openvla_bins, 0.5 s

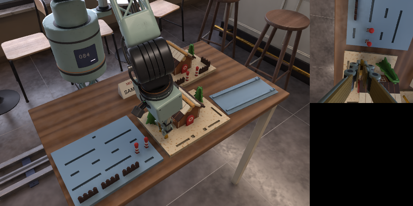R 33 86 812, 13 53 84, -57 -65 50, 6. Base. Camera 723, -1 -71 -70

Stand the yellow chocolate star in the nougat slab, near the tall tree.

128 126 132 113 122 133 0 128 128 128
